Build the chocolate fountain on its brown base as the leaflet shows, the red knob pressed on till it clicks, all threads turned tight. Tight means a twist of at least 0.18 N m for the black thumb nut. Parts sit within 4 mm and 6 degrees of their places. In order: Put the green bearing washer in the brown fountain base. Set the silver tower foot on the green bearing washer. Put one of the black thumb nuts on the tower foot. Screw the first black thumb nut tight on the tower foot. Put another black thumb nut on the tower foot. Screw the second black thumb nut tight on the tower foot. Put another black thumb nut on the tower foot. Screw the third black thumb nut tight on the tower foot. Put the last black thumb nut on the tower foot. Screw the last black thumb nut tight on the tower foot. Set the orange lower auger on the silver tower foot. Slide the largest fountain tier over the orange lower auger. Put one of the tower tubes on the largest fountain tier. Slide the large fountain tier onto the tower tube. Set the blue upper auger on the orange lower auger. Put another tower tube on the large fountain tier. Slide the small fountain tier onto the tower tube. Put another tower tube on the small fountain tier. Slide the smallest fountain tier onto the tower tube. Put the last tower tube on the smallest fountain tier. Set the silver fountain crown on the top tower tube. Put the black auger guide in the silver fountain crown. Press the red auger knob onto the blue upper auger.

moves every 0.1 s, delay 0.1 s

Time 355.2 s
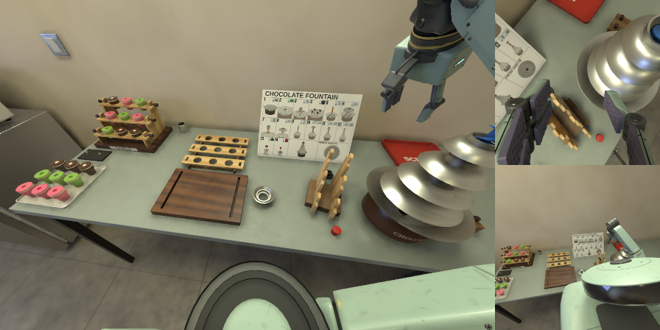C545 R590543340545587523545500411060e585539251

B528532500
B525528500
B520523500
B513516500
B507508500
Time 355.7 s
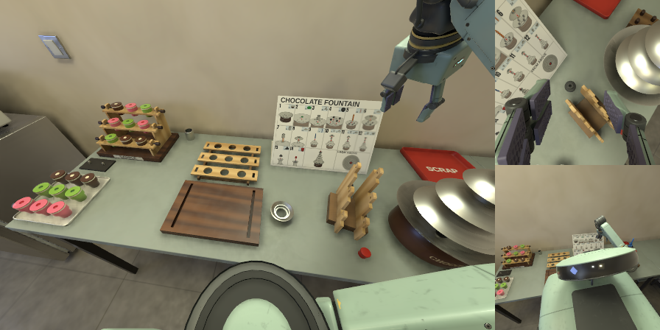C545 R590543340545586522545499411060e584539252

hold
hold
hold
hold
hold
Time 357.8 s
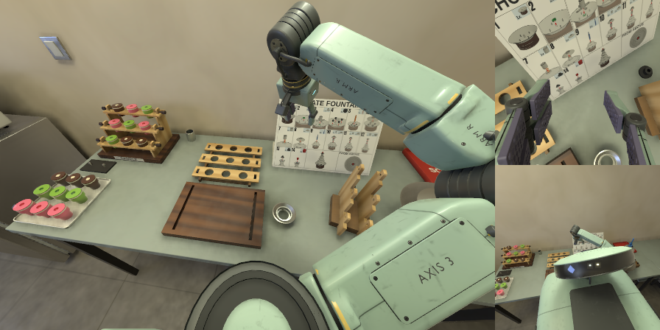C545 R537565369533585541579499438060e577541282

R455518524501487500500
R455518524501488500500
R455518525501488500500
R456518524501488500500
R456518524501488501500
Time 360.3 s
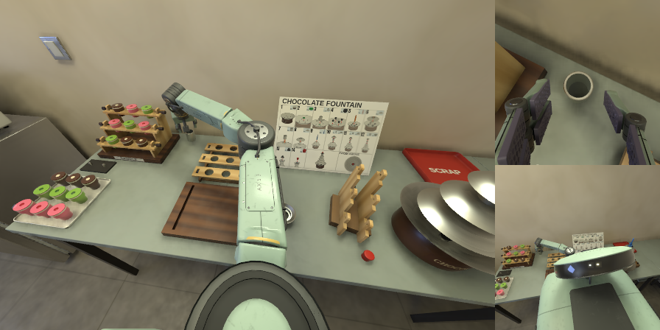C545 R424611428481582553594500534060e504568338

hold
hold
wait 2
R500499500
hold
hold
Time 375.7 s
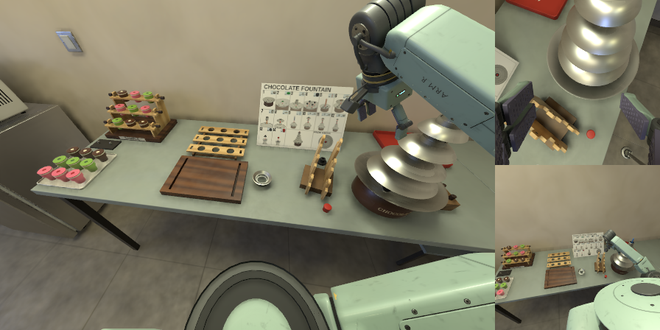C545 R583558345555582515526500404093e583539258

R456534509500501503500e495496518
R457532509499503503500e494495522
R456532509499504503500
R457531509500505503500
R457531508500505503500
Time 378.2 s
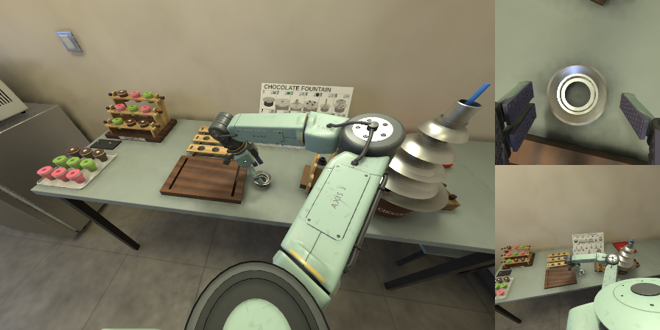C545 R511623362549587504508500400093e557550314

R507516500
R504510500
hold
hold
R500499500500500500476
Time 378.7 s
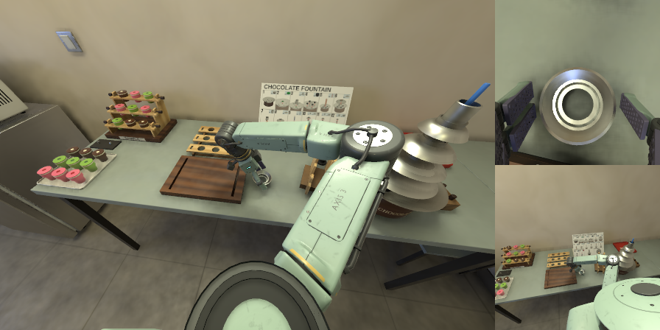C545 R514630362549587504508500400093e559554314

hold
R500500500
hold
hold
hold
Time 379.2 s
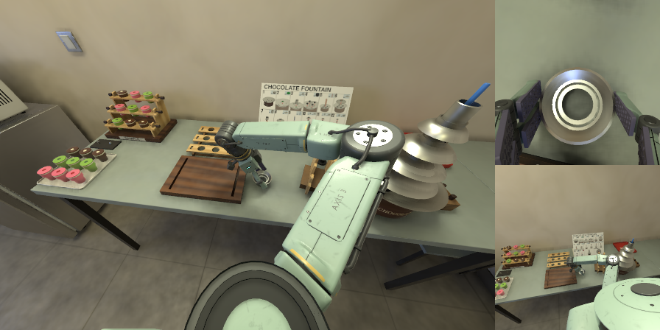C545 R514629362549587504508500400078e559554314

hold
hold
hold
hold
R500490500
R500478500
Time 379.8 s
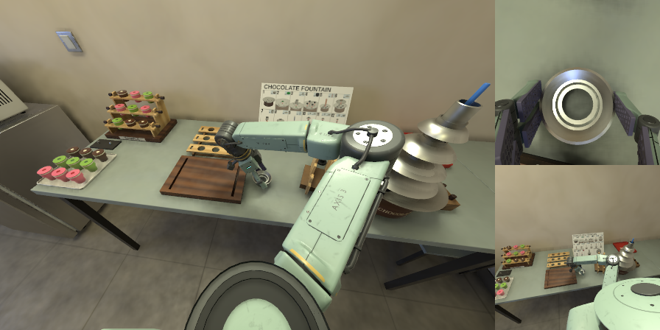C545 R514629362549587504508500400077e559553314

R502466500500498500500
R505459500500495500500
R510454501500492499500
R517451501500491499500
R525453500500490499500
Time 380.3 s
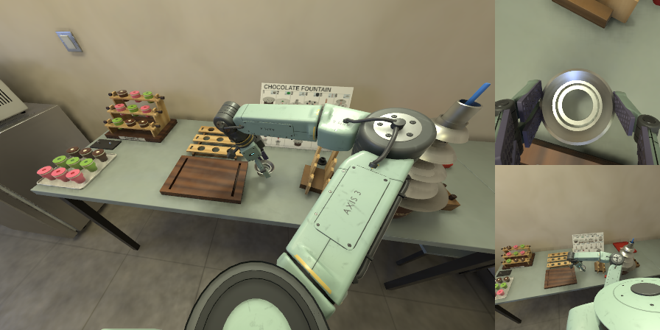C545 R516611362549587508516501401076e561543307

R531458500500488499500
R534461498500488499500
R536463496500489498500e519493463
R537463493500490497500e518495463
R536462490501491497500
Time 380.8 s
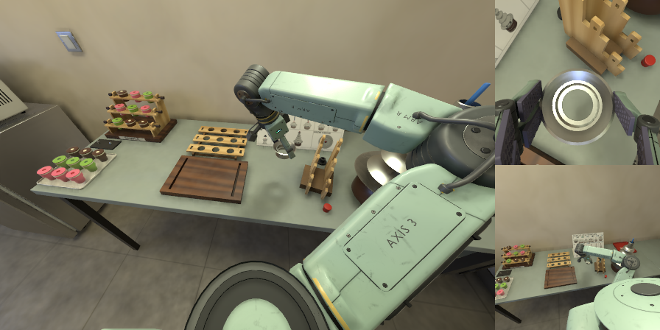C545 R531589362547587518535501406076e571535288

R533461488501492497500
R532459486501493497500e511497465
R531459485501495497500e511505473
R532460484501497497500e511508477
R533461485501498498500e510509482
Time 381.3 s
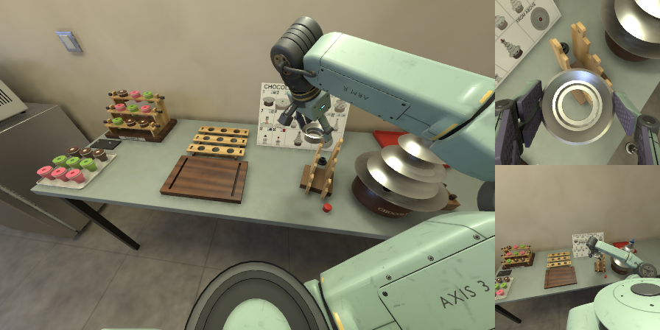C545 R550568355547584527549501413076e578534269

R535461486501499498500e507505482
R537464488e505504486
R539465489500500499500e503502488
R541467491e503504492
R542469493e501501494
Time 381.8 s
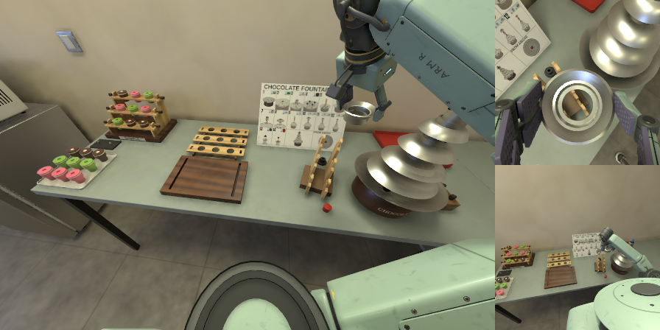C545 R571545347548582530552501415076e582537260

R544471495e500500498
R546472496499501500500e498497500
R547474497499502501500e497496505
R547476498e496494507
R548478499500502500500e495494511
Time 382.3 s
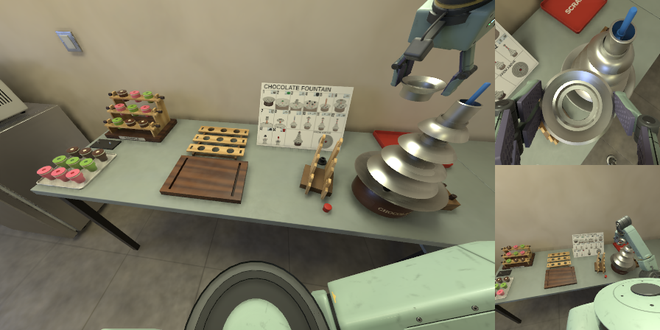C545 R595529344547584528551501414076e581537260

R548480500499502501500e493492515
R548484501499502501500e492492518
R543489501499503501500
R533498501499503501500
R521506501499502501500
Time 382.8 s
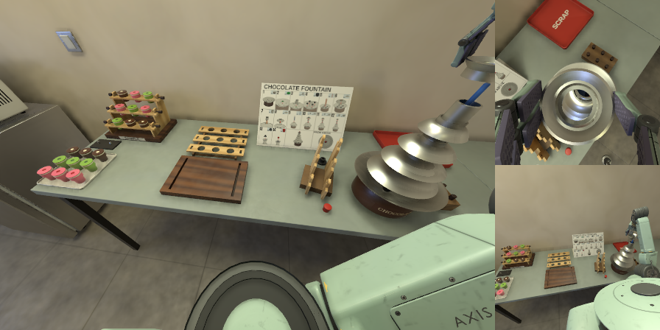C545 R621520344544586525548501412076e577532268

R511516502
R503522502500501500500
R500524500
R500520500
R499512500
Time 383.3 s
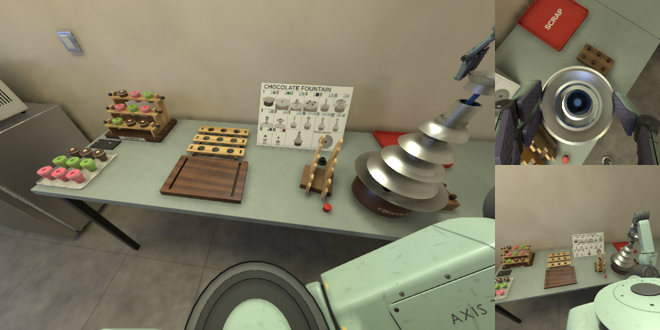C545 R627529344544587523546500411076e580537267

R499504500
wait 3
R500499500
hold
R500499500
hold
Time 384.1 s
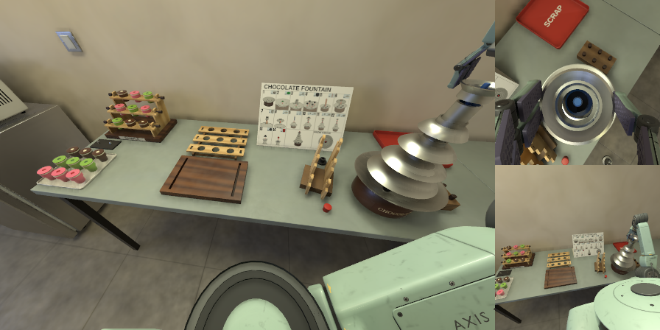C545 R627532344543587523546500411076e581539266

hold
R501503500501500500500
R502507500502500501500
R502508500
R501507500
R501507500
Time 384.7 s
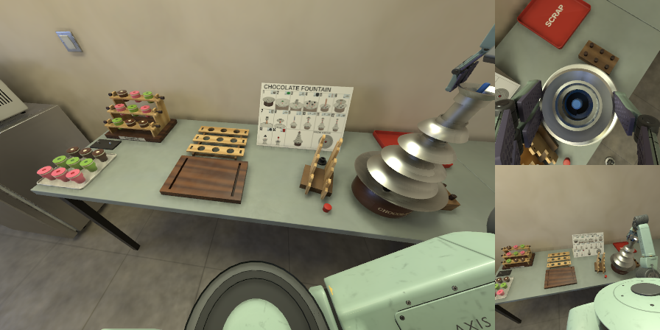C545 R628534345543587525546502411076e583541265

R501506499
R500504499
hold
hold
hold
R500500500500500500516
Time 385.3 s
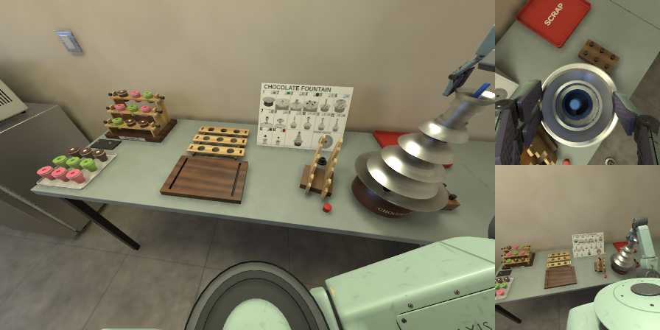C545 R628537344543587525546502411076e584543264

hold
hold
hold
hold
hold
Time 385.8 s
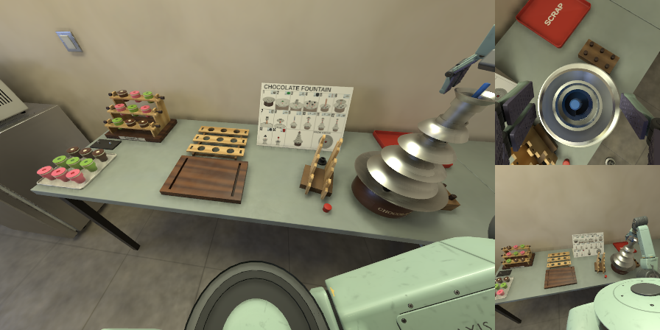C545 R628536344543587525546502411093e584543264

R497496499499500499500
R491489496498500499500
R481485491
R472487485e498490483
R468492483
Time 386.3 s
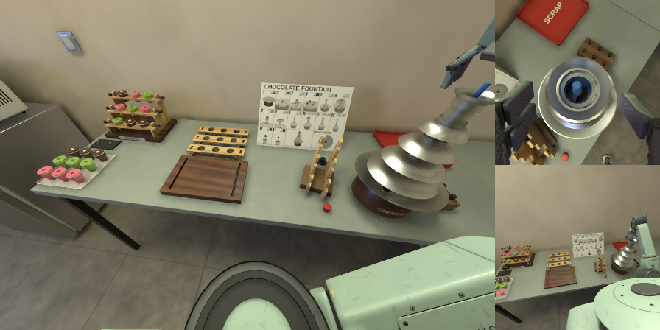C545 R622532341544587523546501411093e583540263

R469495483499500500500
R475500491499500500460e499496488
R479504499500501500460
R480509511500502500460
R481514526500505501460
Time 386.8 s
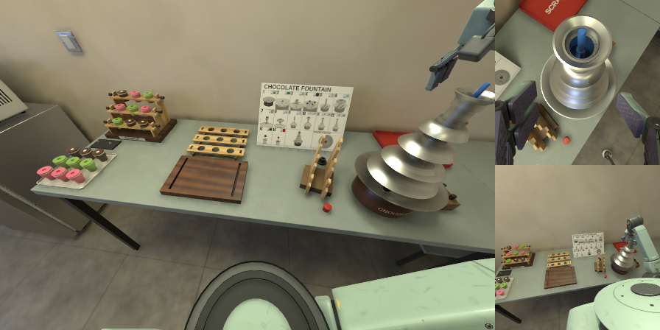C545 R609531336545586523546500411087e583538254

R482515538500509500460e492493530
R484511543500512499467e487488536
R489507541501512498500
R496507537501509497500
R507506534501507499500
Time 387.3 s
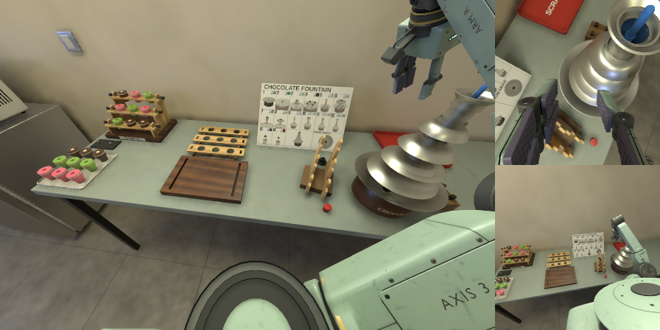C545 R600537355549586515530499405044e578534271

R518502533501507502500
R522500528500507503500
R518500519500506503500
R512500511500504502500
R506500504
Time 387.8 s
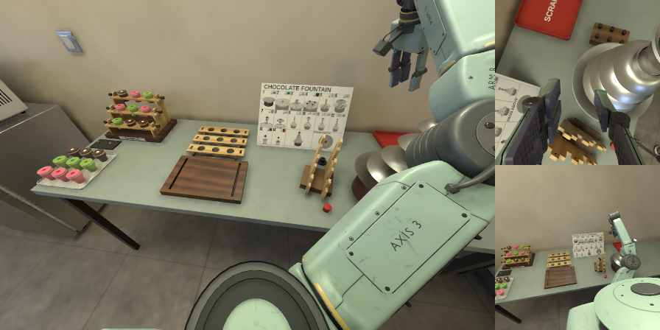C545 R607539371547588507516500401038e568532289

hold
hold
hold
R500500500500501500500 B502502500
B506507500
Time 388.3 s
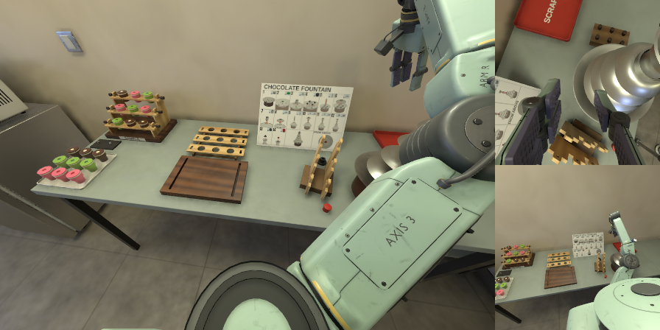C545 R608539372548588507515500401038e567533291

R499500501500500500500 B511514500
B516521500
B521527500
B526532499
B529536499
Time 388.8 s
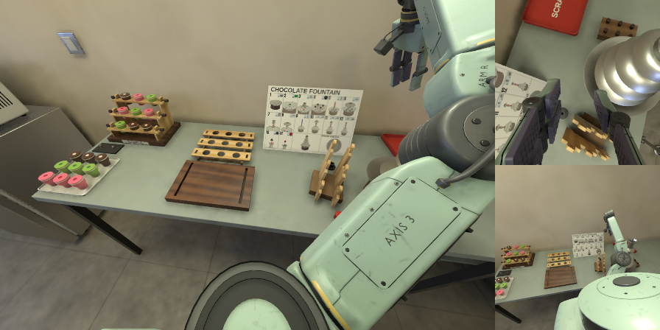C545 R608539372547588507515500401038e566533292

B530538500
B530539500
R500500500 B530538500
B529536499
B527534499
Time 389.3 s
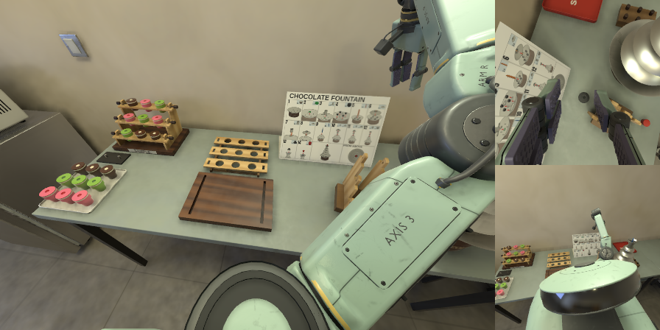C545 R608539372548588507515500401038e568532290

B524530500
B519524500
B514518500
B508511500
hold
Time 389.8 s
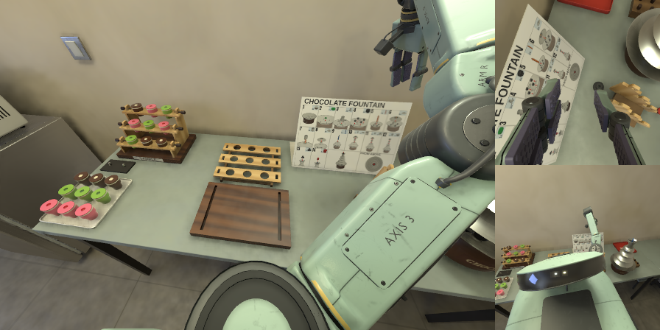C545 R608539372548588507514500401038e567532291

hold
hold
hold
hold
hold
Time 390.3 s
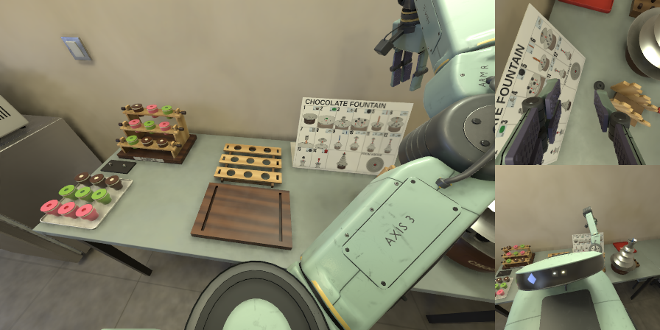C545 R609539372548588507514500401038e567532292

hold
R502511499500504500500
R505524497500508500500
R507535496500513500500
R508540495500517500500
R509542494500518499500
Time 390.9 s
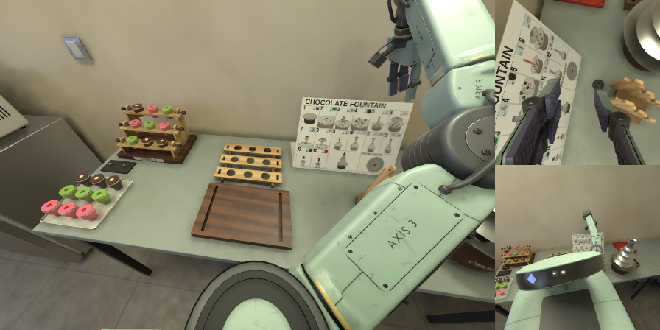C545 R610548371548588501503500400038e570537291

R510542494500519499500
R511543493500519500500
R512544492500519500500
R514547490500519500500e507518501
R515550488500519500500e506514500
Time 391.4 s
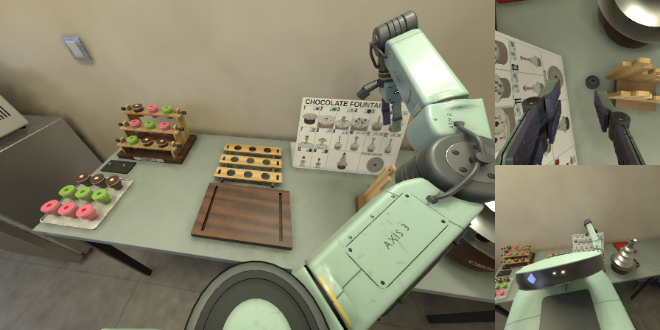C545 R616571367547587484468500405038e575547292

R515550487500518500500e506514500
R514548488500518500500e503512502
R512546488500519499500e502513504
R508544488500519499500e501512506
R504540490500517500500e500513506
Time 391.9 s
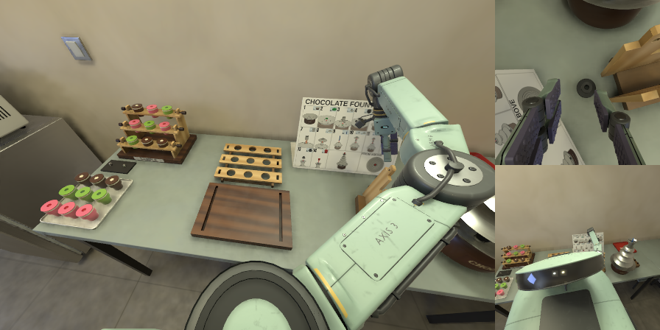C545 R624599360539587468436500423038e577555293

R502536490500516500500
R501529492500512500500
R501522494500508500500e501508502
R500512497500504500500e499500501
hold
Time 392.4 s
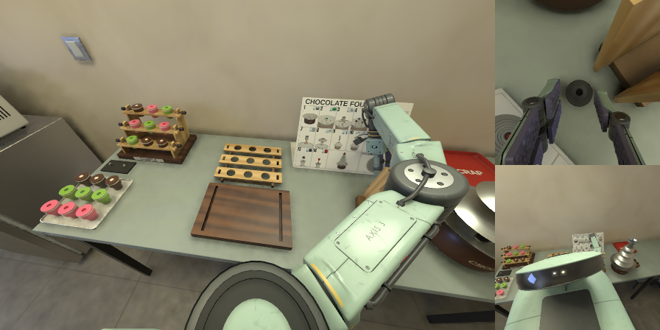C545 R625617356529586459419500442038e577562295

hold
hold
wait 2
R501500499
R501501499
hold
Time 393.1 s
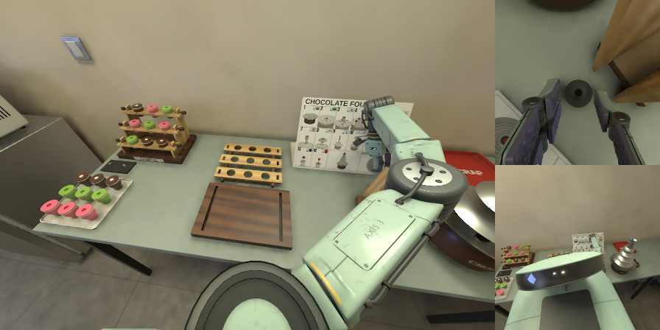C545 R625617355529586459418500443038e577562296

hold
hold
R501508498501500501500
R501516496
R503520494
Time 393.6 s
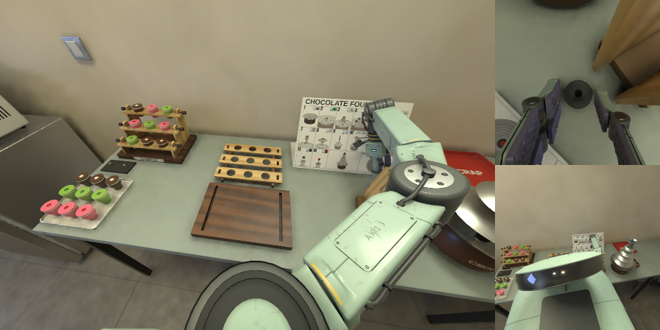C545 R626620355528587459418500443038e578562295

R504519494
R503515495
R503511496
hold
hold
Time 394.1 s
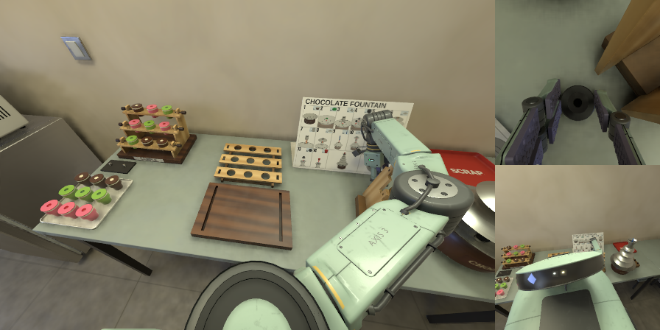C545 R627628352528587459418500443038e580566292

R500500500500500500476
hold
hold
hold
hold
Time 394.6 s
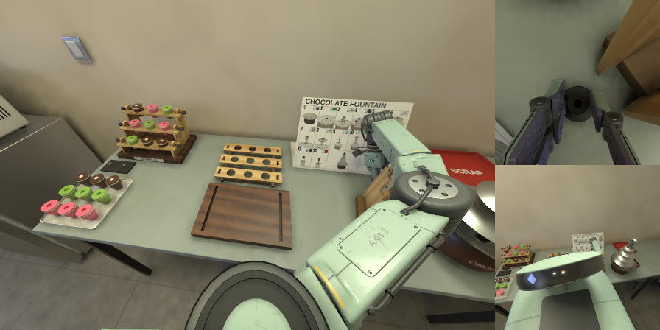C545 R627628352528587459418500443024e580566292

hold
hold
hold
R499500500500500500490
hold
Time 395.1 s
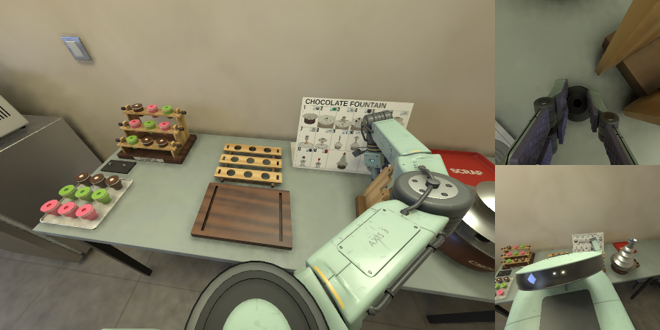C545 R627628352528587459418500443021e580566292

R500500500
hold
hold
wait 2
R500490500
R500480501500499500500
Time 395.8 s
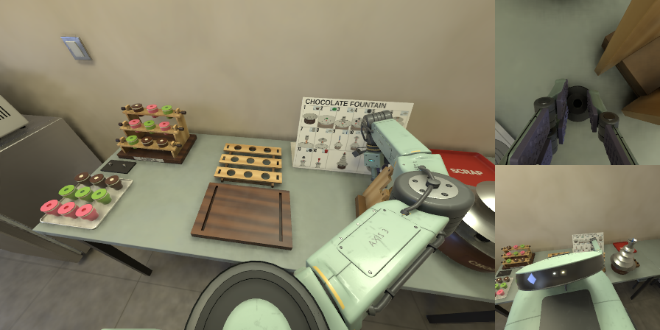C545 R627628352528587459418500443021e580566292

R499475503500494500500
R497477505499488500500
R495473509499484499500
R493467513499483499500
R492463515500482500500
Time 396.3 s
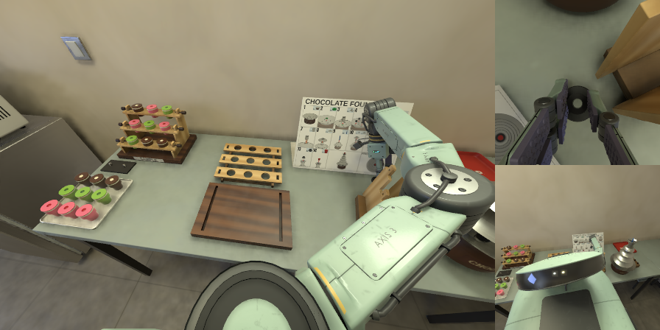C545 R626616354535586464428500430021e580558290

R491462516500482500500
R489462515500482500500
R488461515500481500500
R488461514500481500500
R487463513500482500500
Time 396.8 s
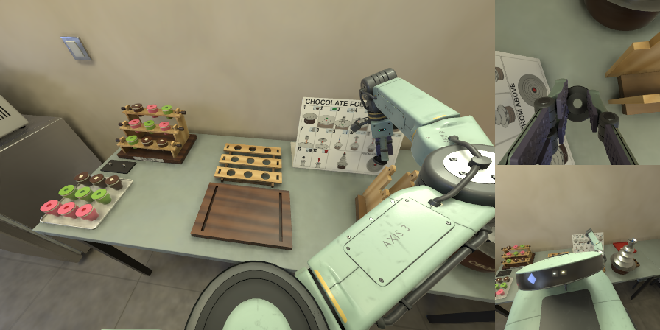C545 R621597362545586476453500412021e577546287

R486463511500482500500
R487465509500483500500
R486465508500482500500e499488490
R485467506500482501500e503496490
R486469505500482501500e502495490
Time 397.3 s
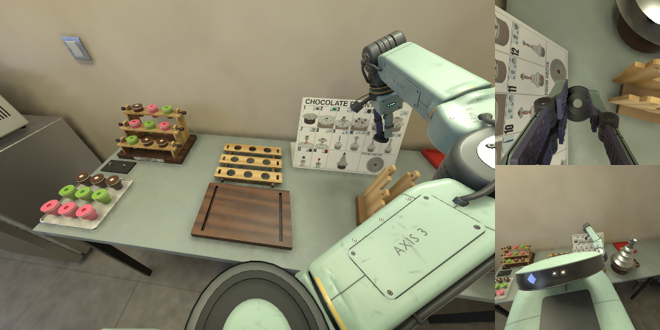C545 R613575368551586495490500401021e575537283

R487469504500482500500e499492490
R486468504500482500500e501496492
R486468502500482501500e502499493
R487470501499482501500
R488469501499482500500
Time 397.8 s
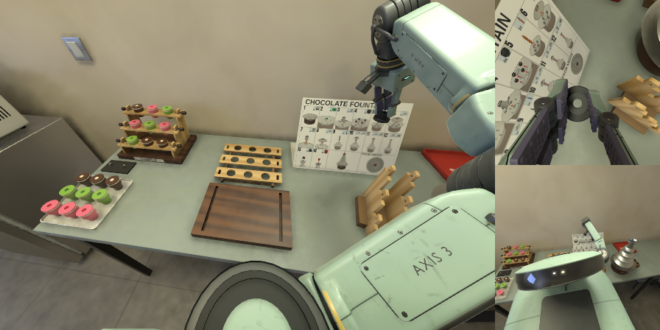C545 R606559370549587511521500402021e576535278

R489468501500482500500
R489468500500482500500
R489467499500483500500e497494497
R491468499500485500500e499500503
R493474499500488500500e498500505
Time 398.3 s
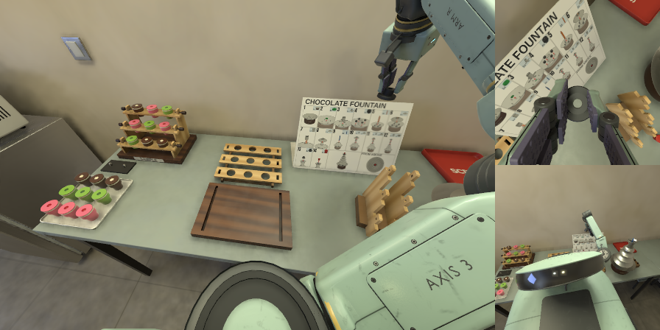C545 R599539370542587527555500417021e574530275

R495481499500492500500
R497488500500496500500
hold
hold
hold
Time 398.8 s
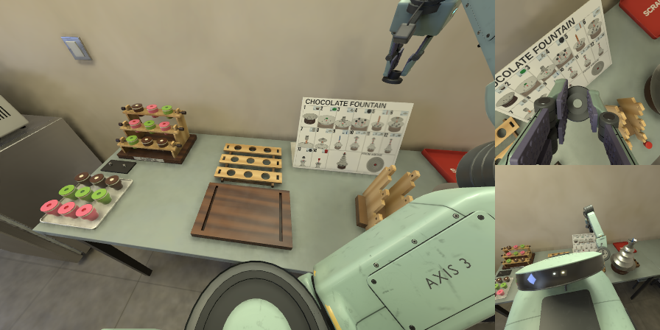C545 R596530370537587532566500425021e572529276

hold
B499498500
B498494500
B496490500
B495486500
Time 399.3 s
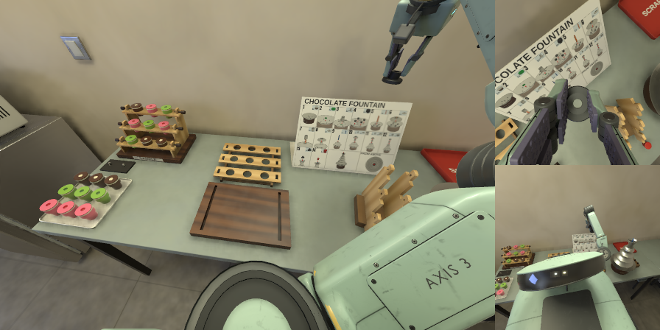C545 R596530370537587532566500425021e572529276

B493482500
B492478500
B491474500
B490471500
B488468500
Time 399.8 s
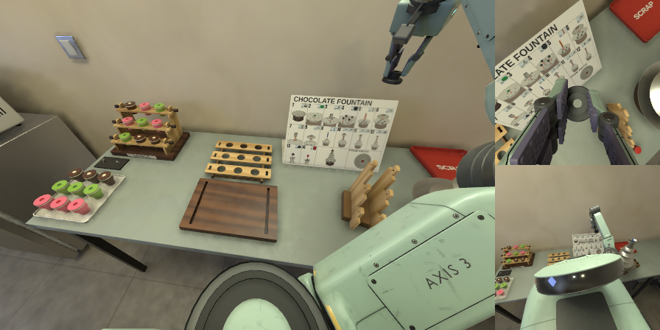C545 R596530370537587532566500425021e571529277

B487466499
B487464499
B486461500
B485459500
B485459500
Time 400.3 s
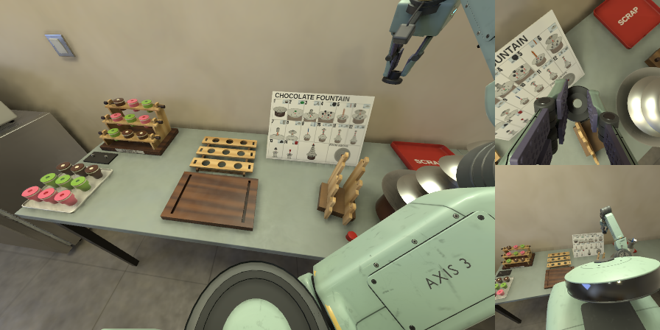C545 R596530370537587532566500425021e570529277

B484457500
B484456500
B484456499
B484456499
B485458500
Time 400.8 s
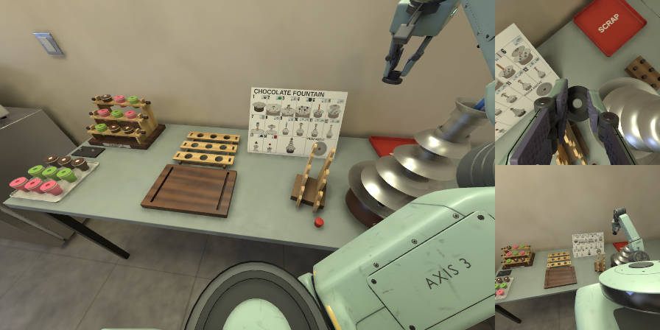C545 R596530370537587532566500425021e570529277

B485458500
B485459500
B486462500
B486463500
B488466499
